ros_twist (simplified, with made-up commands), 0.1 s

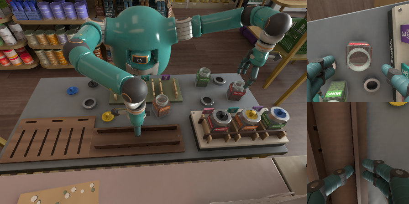R 588 -42 39, -9 0 -100, -100 2 9, 15, tips 0 -16 145, 12 16 147, -12 15 146. L 426 438 128, 1 -1 -100, 97 -26 1, 82, tips 0 51 145, 12 -49 147, -12 -49 147. Base. Camera 916 -33 595, -63 9 -77, 10 99 4

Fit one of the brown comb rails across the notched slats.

right_twist: {linear: {x: 0.000, y: 0.000, z: 0.000}, angular: {x: 0.00, y: 0.00, z: 0.00}}
right_gripper: {position: 0.006}
right_thumb: {thumb_x: 0.000, thumb_y: 0.000, thumb_z: 0.000}
right_index: {index_x: 0.000, index_y: 0.000, index_z: 0.000}
right_middle: {middle_x: 0.000, middle_y: 0.000, middle_z: 0.000}
left_twist: {linear: {x: 0.000, y: 0.000, z: 0.000}, angular: {x: 0.00, y: 0.00, z: 0.00}}
left_gripper: {position: 0.083}
left_thumb: {thumb_x: 0.000, thumb_y: 0.000, thumb_z: 0.000}
left_index: {index_x: 0.000, index_y: 0.000, index_z: 0.000}
left_middle: {middle_x: 0.000, middle_y: 0.000, middle_z: 0.000}
cmd_vel: {linear: {x: 0.000, y: 0.000}, angular: {z: 0.00}}
